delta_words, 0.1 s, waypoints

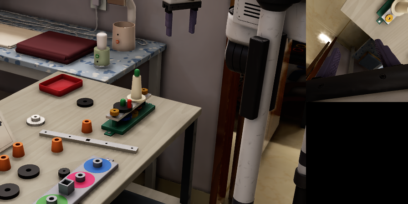R 104 470 1522, 1 100 1, -89 1 -45, 70. Base. Camera 716, 2 43 90, 100 -4 0

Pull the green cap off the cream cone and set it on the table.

R left 52 down 1 near 41 cw 14 tipleft 1 close 41 B500500500
